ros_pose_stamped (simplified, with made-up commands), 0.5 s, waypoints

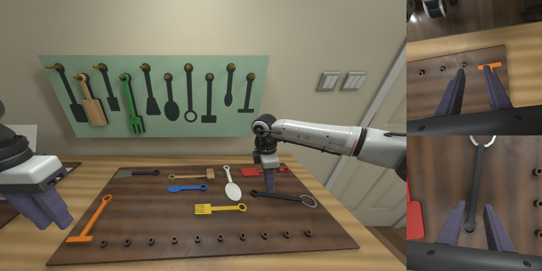R 544 -265 74, -5 -25 -97, -98 18 0, 34. L 350 330 180, 0 0 -100, 0 100 0, 34. Base. Head -1 27. Camera 161 -1 490, 89 -1 -45, -1 -100 0
right_pose: {position: {x: 0.5440, y: -0.2646, z: 0.0744}, orientation: {x: 0.633, y: -0.763, z: 0.083, w: 0.100}}
right_gripper: {position: 0.0342}
left_pose: {position: {x: 0.3499, y: 0.3301, z: 0.1796}, orientation: {x: 0.000, y: 1.000, z: -0.001, w: 0.002}}
left_gripper: {position: 0.0337}
base: {forward: 0.0000, left: 0.0000, turn_left: 0.000}
head: {pan: -0.012, tilt: 0.471}

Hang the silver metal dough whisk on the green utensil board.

right_pose: {position: {x: 0.5446, y: -0.2762, z: 0.0325}, orientation: {x: 0.633, y: -0.763, z: 0.083, w: 0.101}}
left_pose: {position: {x: 0.3501, y: 0.3300, z: 0.1796}, orientation: {x: 0.000, y: 1.000, z: -0.001, w: 0.002}}
